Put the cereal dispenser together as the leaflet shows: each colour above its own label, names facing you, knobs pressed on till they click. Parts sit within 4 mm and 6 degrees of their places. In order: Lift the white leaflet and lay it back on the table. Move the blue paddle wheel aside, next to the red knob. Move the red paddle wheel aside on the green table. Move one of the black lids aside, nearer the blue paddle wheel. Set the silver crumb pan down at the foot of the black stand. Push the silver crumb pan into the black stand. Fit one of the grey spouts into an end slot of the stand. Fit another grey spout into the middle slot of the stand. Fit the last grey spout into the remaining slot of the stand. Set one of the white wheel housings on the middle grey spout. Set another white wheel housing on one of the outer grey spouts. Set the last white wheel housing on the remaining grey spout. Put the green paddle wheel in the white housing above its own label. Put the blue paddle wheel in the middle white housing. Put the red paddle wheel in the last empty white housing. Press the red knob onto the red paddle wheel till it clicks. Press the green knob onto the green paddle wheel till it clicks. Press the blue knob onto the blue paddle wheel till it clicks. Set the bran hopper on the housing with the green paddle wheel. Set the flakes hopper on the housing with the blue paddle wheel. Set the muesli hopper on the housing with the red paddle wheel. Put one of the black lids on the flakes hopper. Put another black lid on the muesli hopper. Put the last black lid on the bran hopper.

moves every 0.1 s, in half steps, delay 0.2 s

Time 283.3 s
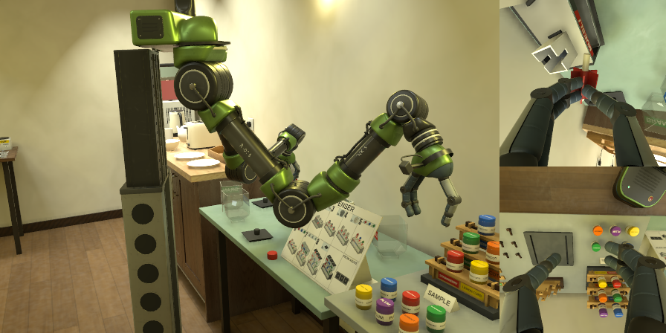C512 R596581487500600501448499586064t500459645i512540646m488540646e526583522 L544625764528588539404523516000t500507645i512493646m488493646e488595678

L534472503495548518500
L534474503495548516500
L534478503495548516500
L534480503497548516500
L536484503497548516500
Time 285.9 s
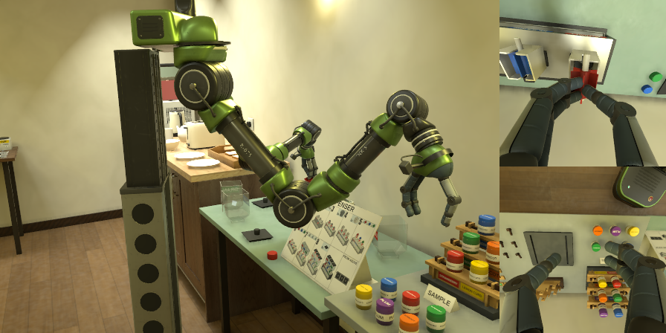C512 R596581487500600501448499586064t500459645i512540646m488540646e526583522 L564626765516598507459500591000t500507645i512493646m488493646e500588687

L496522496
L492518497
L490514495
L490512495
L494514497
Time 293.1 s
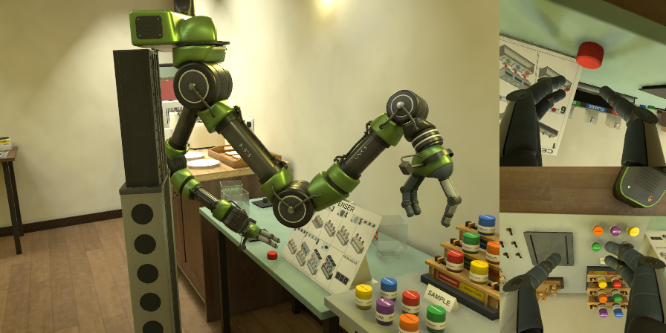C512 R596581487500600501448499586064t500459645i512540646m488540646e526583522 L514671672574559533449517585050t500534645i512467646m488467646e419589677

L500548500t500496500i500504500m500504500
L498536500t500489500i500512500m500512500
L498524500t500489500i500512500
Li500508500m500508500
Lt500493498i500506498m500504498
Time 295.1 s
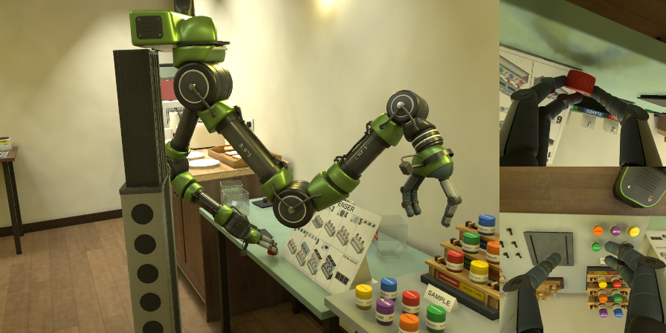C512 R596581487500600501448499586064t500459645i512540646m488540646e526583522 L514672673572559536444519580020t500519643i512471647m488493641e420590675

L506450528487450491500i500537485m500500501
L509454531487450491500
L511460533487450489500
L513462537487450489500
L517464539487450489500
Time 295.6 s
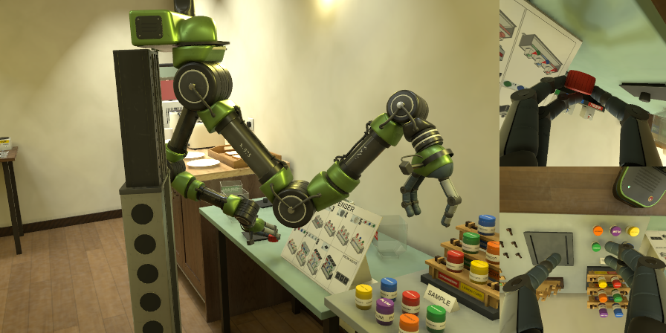C512 R596581487500600501448499586064t500459645i512540646m488540646e526583522 L515662679561559553423529557020t500519643i512471647m488493642e419592666

L519466541487452489500
L522468544485452489500
L524470546485452489500
L526470550485452489500
L526472552485452487500
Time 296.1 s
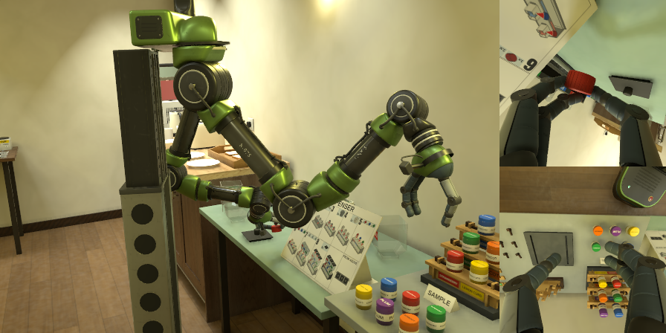C512 R596581487500600501448499586064t500459645i512540646m488540646e526583522 L519656687546561565412539526020t500519643i512471647m488493642e425596654

L525474554483452487500
L523474556483454485500i500538484m500499501
L523474558481454484500
L521476562478456482500
L521476564478458480500
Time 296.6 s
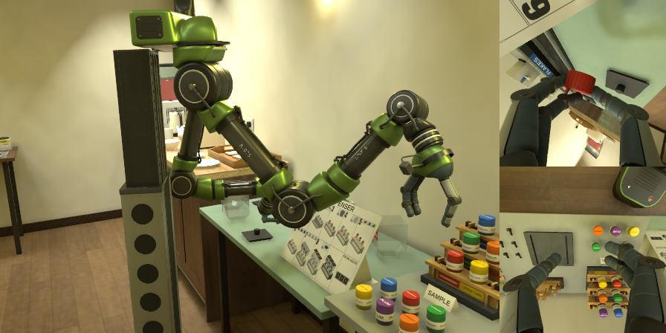C512 R596581487500600501448499586064t500459645i512540646m488540646e526583522 L524651697530565570413548493020t500519643i512471647m488493642e437600647

L518478567476458480500
L516480567476460478500
L514482567476462476500
L512484567478462474500
L514486567478462472500
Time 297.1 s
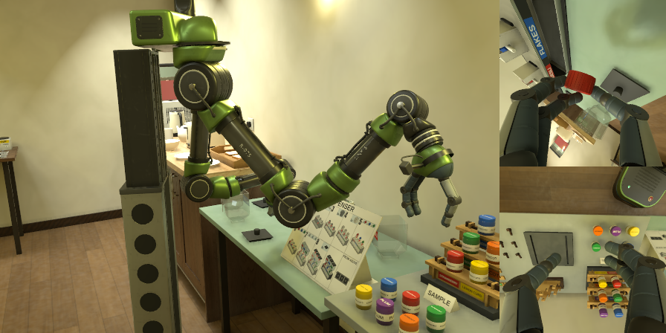C512 R596581487500600501448499586064t500459645i512540646m488540646e526583522 L527647709521572566426556462020t500519643i512471647m488493642e450602645

L513486565480462472500
L513488563479464470500
L515490561479464470500
L515492559479464470500
L515494557479464470500t500478491i500538483m500498501
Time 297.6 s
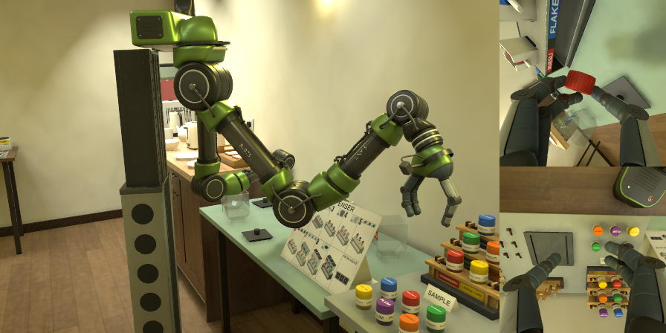C512 R596581487500600501448499586064t500459645i512540646m488540646e526583522 L531645723520578559453560436020t500519643i512471647m488493642e459603648

L515494555479464468500
L514494553481464467500
L514496551481464467500
L514496551481464467500
L514498551481464467500
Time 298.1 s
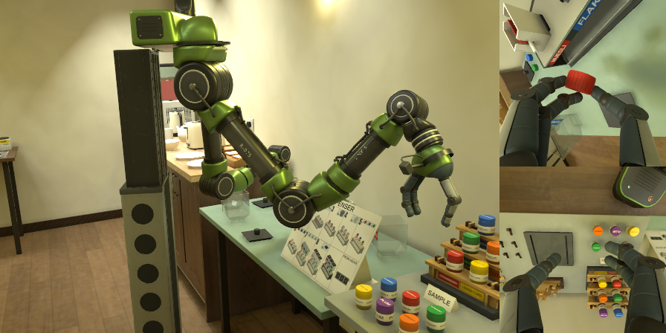C512 R596581487500600501448499586064t500459645i512540646m488540646e526583522 L534644732522581554480558421020t500519643i512471647m488493642e466603654

L516498549481464467500
L516500547481464467500
L516500547481464467500
L516500545479464468500
L516502545479464468500i500538482m500497502
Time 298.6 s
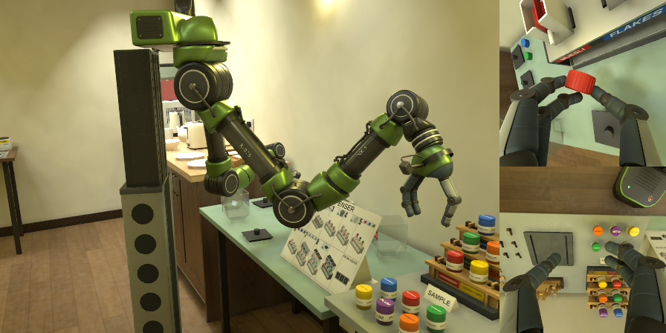C512 R596581487500600501448499586064t500459645i512540646m488540646e526583522 L537644742528582549514547413020t500519643i512471647m488493642e469603660

L518504543479464468500
L517506541481464467500
L519508539481464467500
L519510535481464469500
L521512534481466469500t500478491m500500499
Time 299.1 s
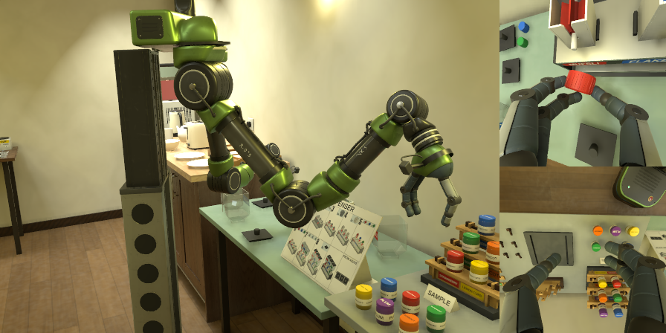C512 R596581487500600501448499586064t500459645i512540646m488540646e526583522 L541646749533583546541531414021t500519643i512471647m488492643e471602665

L522510528484472475500
L522508522488480481500
L517504515
L513500509
L508500505500498498500
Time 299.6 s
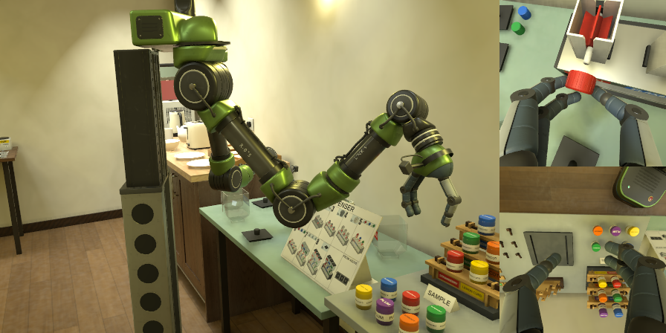C512 R596581487500600501448499586064t500459645i512540646m488540646e526583522 L546648755538581544560515421021t500520644i512472646m488491643e472601669

hold
L502498502
hold
hold
hold
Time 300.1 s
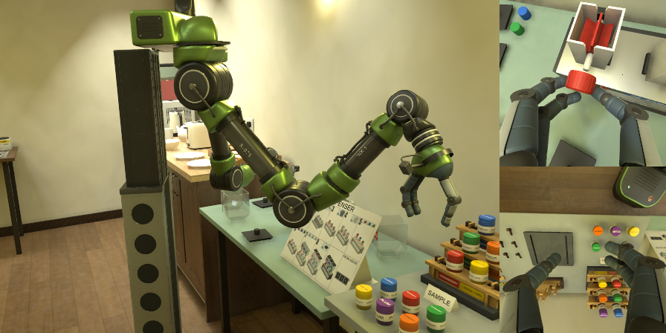C512 R596581487500600501448499586064t500459645i512540646m488540646e526583522 L547648756538581544560515421021t500520644i512472646m488491643e473601669

L506500502500502498500
L512500505502506496500
L519498508
L523498510
L525496512m500500501
L525498512
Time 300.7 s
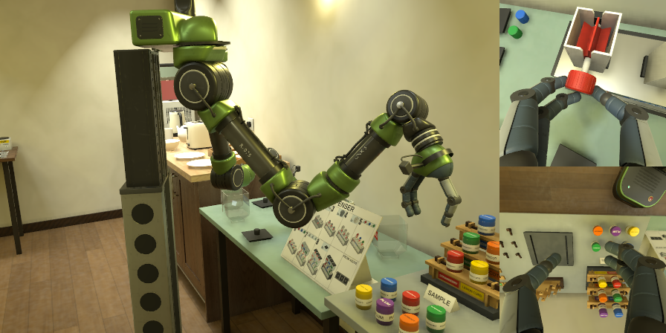C512 R596581487500600501448499586064t500459645i512540646m488540646e526583522 L550648757540580544558514420021t500520644i512472646m488491643e474600671

L525498512
L525498512
L527496512
L531496516
Lt500475487i500529491m500508495
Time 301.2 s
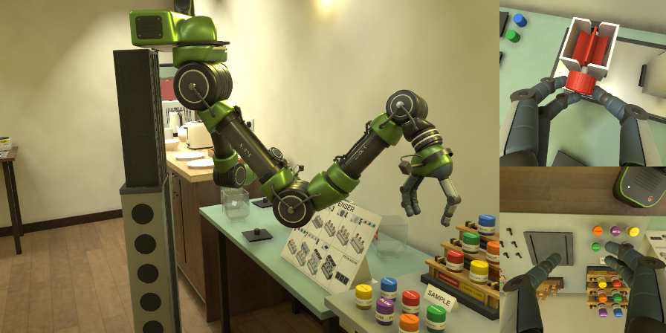C512 R595581487500600501448499585064t500459645i512540646m488540646e526583522 L553648758540581543559514420021t500520644i512472646m488491643e476599674

hold
hold
hold
hold
Lt500480491i500534489
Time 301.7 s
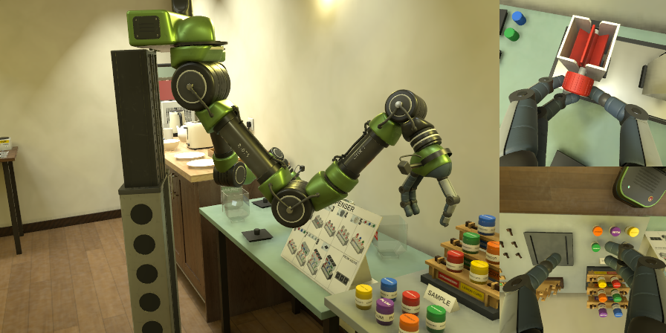C512 R595581487500600501448499585064t500459645i512540646m488540646e526583522 L553649758539582543559514421020t500516641i512468647m488488642e477599675

hold
hold
L525492514504504496500
L521494512
L508498505
L496500500
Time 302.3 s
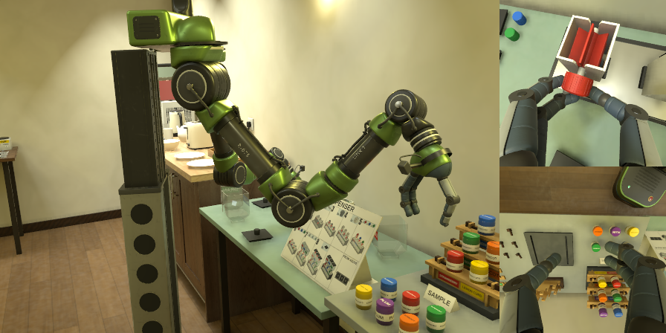C512 R595581487500600501448499586064t500459645i512540646m488540646e526583522 L553648758539581543560514421020t500515641i512468647m488488642e477599675

L492500497
L490502495
hold
Lm500506498
Lm500503500
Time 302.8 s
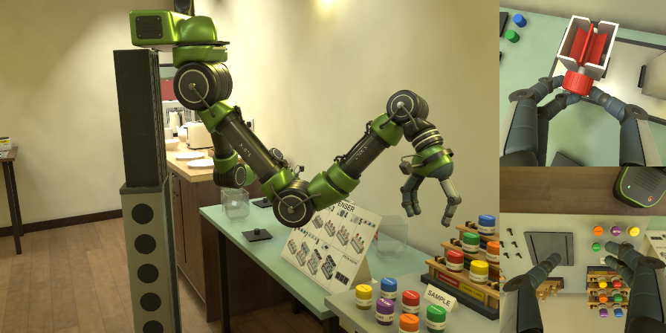C512 R596581487499600501448499586064t500459645i512540646m488540646e526583522 L553649758540580544559514420019t500516641i512468647m488492641e476600673

Lt500478490i500535488
L496498498
hold
hold
L502498502
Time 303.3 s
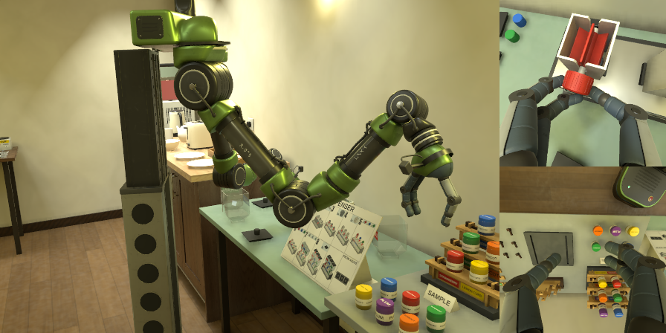C512 R595581487500600501448499586064t500459645i512540646m488540646e526583522 L552649757541580544558514420018t500516642i512468648m488494641e475600673

L504498504t500483493i500527493
L506498503t500494498i500510499m500501500
Lt500501500i500499500m500499500
Lt500502500i500498500m500498500
Lt500503500i500497500m500496501
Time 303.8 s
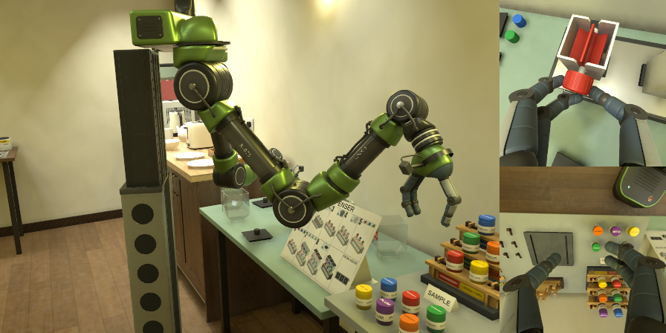C512 R595581487500600501448499586064t500459645i512540646m488540646e526583522 L553648758541580544558514420020t500517642i512466648m488494641e476600673

Lt500504500i500497500m500495501
Lt500516502i500489499m500473505
Lt500516503i500492499m500466505
Lt500513503i500497499m500465504
Lt500507501i500504499m500487501
L494498497i500506499m500500501
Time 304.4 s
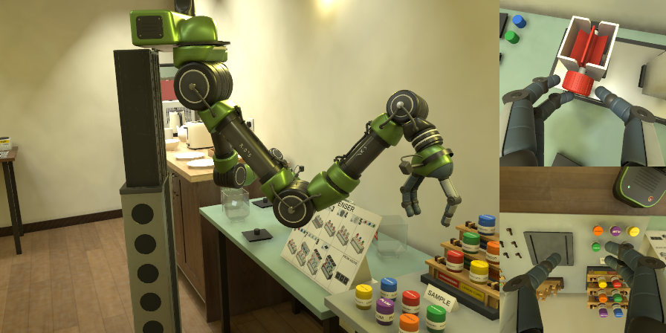C512 R596581487500600501448499586064t500459645i512540646m488540646e526583522 L553649758541580544558514420053t500532644i512457647m488468646e476600674

L481492492t500502500i500505500
L467484485500500498500m500504500
L444474482505504494500
L428468484509506489500
L412466499517508483500
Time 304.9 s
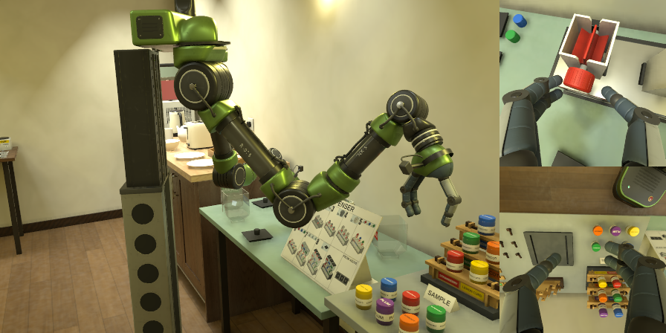C512 R596581487500600501448499586064t500459645i512540646m488540646e526583522 L550647757542580544558514420057t500537645i512463647m488463647e474601671

L403466518520506478500
L403468538522504474500
L408470548522502474500t500497500i500504500m500504500
L422476549518500478500t500492499i500506499m500506499
L437480543517500483500t500497500i500503500m500503500
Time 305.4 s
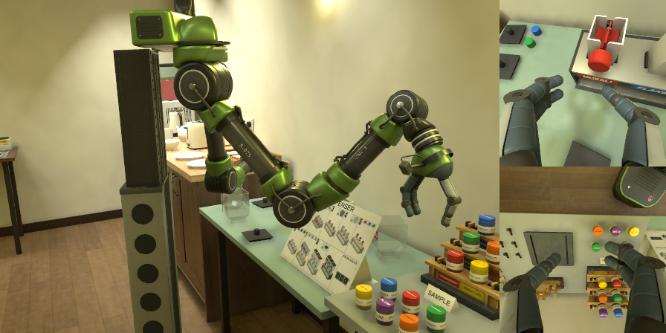C512 R595581487500600501448499586064t500459645i512540646m488540646e526583522 L534641759552569550557515419057t500537645i512463647m488463646e467602664

L458488530t500491499i500507499m500507500
L477492516t500502501i500500501m500499501
Li500499500
Lm500497500
Lt500502500
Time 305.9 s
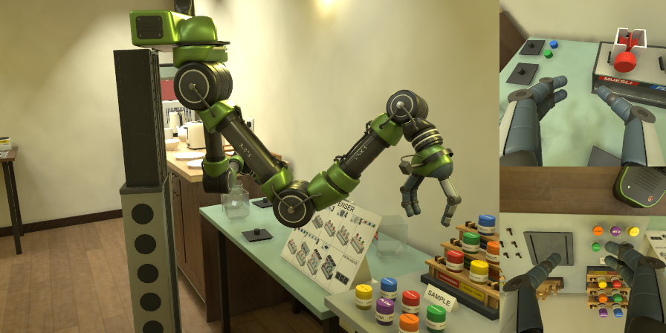C512 R596581487500600501448499586064t500459645i512540646m488540646e526583522 L525638766559559555558517420045t500531645i512469647m488469647e465602664

hold
hold
B502505500
B506514500
B511526500
B515536500
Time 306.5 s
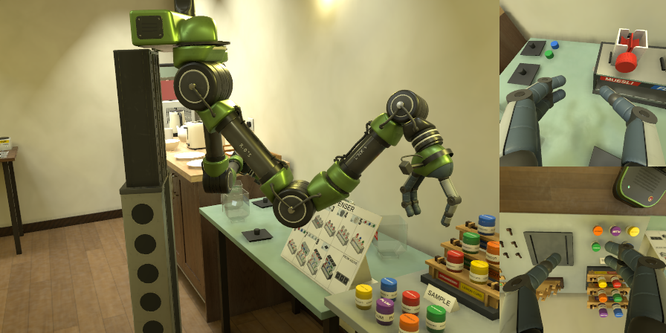C512 R596581488500600502448498586064t500459645i512540646m488540646e527583524 L525637766559559556558517421050t500534646i512467647m488467646e466602667

B519545500
B522552500
B524558500
B525562500
B526565501
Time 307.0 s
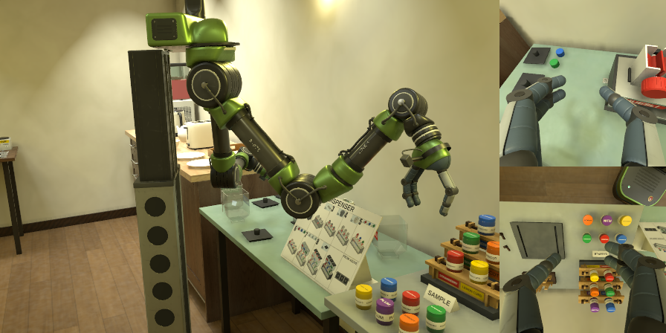C512 R605581514500600501448499585064t500459645i512540646m488540646e535583548 L534638792559559555558517420050t500534646i512467646m488467646e474602691

B527565501
B526563500
B525560500
B523555500
B520548501
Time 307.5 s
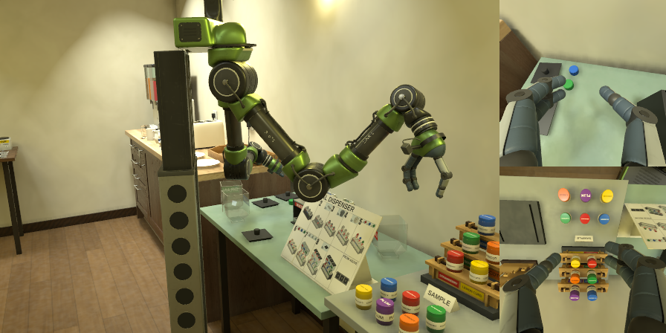C512 R615581545500600501448499585064t500459645i512540646m488540646e546583582 L543638823558559555558517420050t500534646i512467646m488467646e485602724

B516540500
B513531500
B509521500
hold
hold
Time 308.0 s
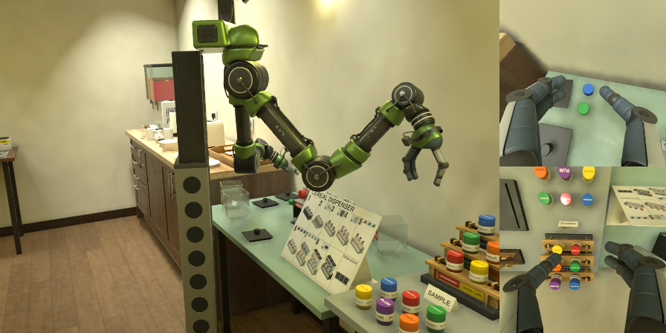C512 R622581567500600501448499585064t500459645i512540646m488540646e552583601 L551638845558559555558517420050t500534646i512467646m488467646e491602744

hold
hold
hold
hold
hold
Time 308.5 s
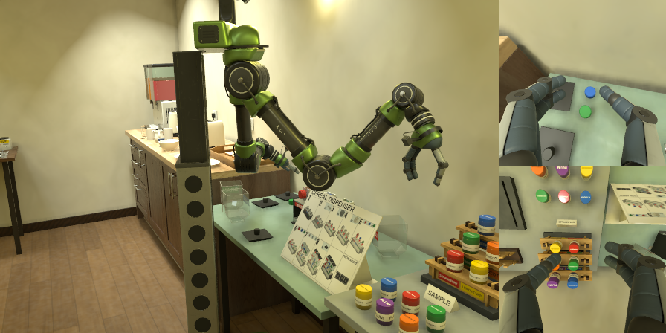C512 R622581567500600502448498585064t500459645i512540646m488540646e553583602 L551637845559559556558517421050t500534646i512467646m488467646e492602744

hold
hold
hold
hold
hold
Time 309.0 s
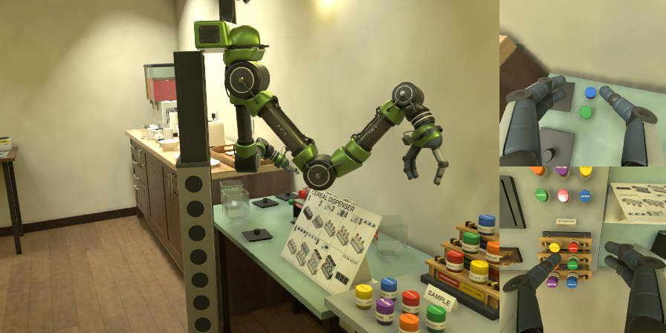C512 R622581568500600501448499585064t500459645i512540646m488540646e553583602 L551638846558559555558517421050t500534646i512467646m488467646e492602745

hold
L496520500
L494544500
L492574501
L492596501
